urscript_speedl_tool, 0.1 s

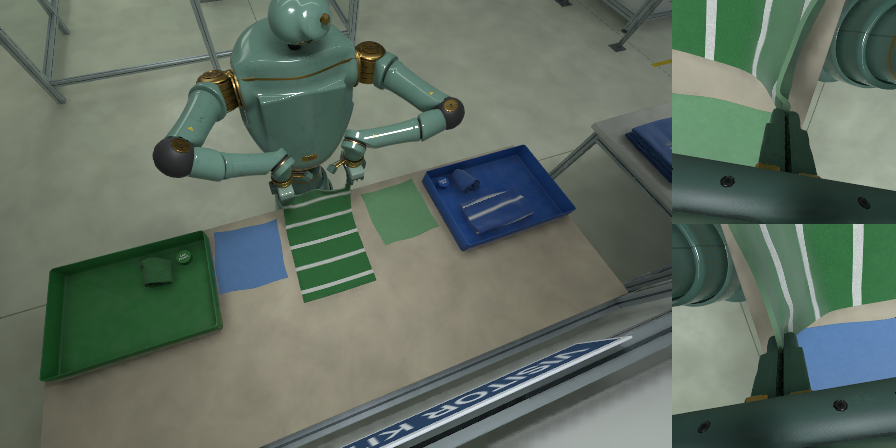R -141 939 575, -1 100 0, 34 0 -94, 3. L 89 929 656, 0 100 1, -34 -1 94, 2. Base. Camera 1094, 4 89 46, 100 -4 0

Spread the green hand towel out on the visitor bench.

speedl(in_tool([-0.002, 0.003, 0.078, 0.00, 0.00, 0.00]), a=5) # right
rq_move(249) # right
speedl(in_tool([-0.004, 0.003, 0.078, 0.00, 0.00, 0.00]), a=5) # left
rq_move(255) # left
set_base([0.000, 0.000, 0.00])
